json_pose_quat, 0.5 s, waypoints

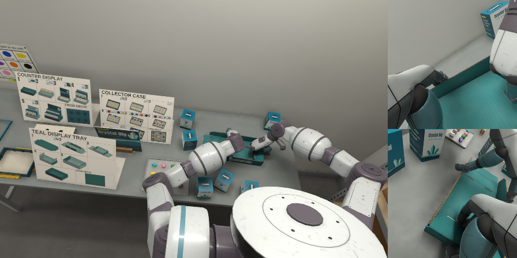R 660 -251 21, -6 -29 -95, 4 95 -29, 13, tips 25 33 134, 27 75 134, 8 57 79. L 694 -67 40, 2 -1 -100, -100 -1 -2, 119, tips 18 45 130, 32 -153 142, 6 -152 150. Base. Camera -90 224 1269, 58 -4 -81, 6 -99 9
{"right": {"position": [0.660, -0.251, 0.021], "rotation": [0.026, -0.025, -0.988, 0.148], "gripper": 0.013, "thumb": [0.025, 0.033, 0.134], "index": [0.027, 0.075, 0.134], "middle": [0.008, 0.057, 0.079]}, "left": {"position": [0.694, -0.067, 0.040], "rotation": [0.004, -0.709, 0.705, -0.012], "gripper": 0.119, "thumb": [0.018, 0.045, 0.130], "index": [0.032, -0.153, 0.142], "middle": [0.006, -0.152, 0.150]}, "base": [0.000, 0.000, 0.000]}

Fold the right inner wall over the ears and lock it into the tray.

{"right": {"position": [0.660, -0.250, 0.020], "rotation": [0.029, -0.028, -0.988, 0.146], "gripper": 0.000, "thumb": [0.026, 0.043, 0.129], "index": [0.028, 0.065, 0.129], "middle": [0.009, 0.056, 0.078]}, "left": {"position": [0.694, -0.067, 0.030], "rotation": [0.008, -0.711, 0.703, -0.012], "thumb": [0.022, 0.041, 0.134], "index": [0.032, -0.148, 0.145]}}
